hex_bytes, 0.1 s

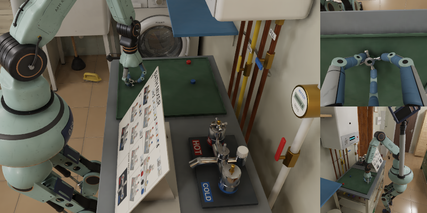R -124 802 1082, 0 100 -1, 45 1 89, 43, tips 0 -29 146, 25 15 147, -26 16 147. Base. Camera 827, 0 66 75, 100 0 0

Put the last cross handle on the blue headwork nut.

7F180779A800800800D1F80083A7ED7BF7D87E78417D87E5800800800
